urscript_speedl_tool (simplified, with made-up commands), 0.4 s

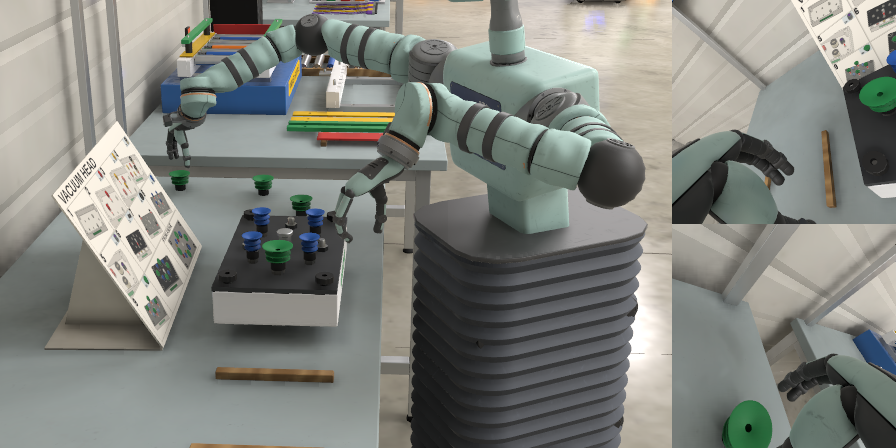R -365 674 2121, 0 100 0, -53 0 85, 64, tips 12 1 105, 20 78 106, 6 78 105. L 39 532 1320, 0 100 0, 85 0 53, 43, tips 13 -11 104, 20 -67 105, 5 -67 105. Base. Camera 750, 0 37 93, 100 0 0

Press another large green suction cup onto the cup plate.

right: speedl(in_tool([0.009, -0.001, 0.102, 0.00, -0.01, 0.00]), a=5)
right: rq_move(135)
right: set_thumb([0.000, 0.034, 0.000])
right: set_index([0.000, -0.021, 0.000])
right: set_middle([0.000, -0.024, 0.000])
left: speedl(in_tool([0.000, 0.000, 0.000, 0.00, 0.00, 0.00]), a=5)
left: rq_move(119)
left: set_thumb([0.000, 0.000, 0.000])
left: set_index([0.000, 0.000, 0.000])
left: set_middle([0.000, 0.000, 0.000])
set_base([0.000, 0.000, 0.000])
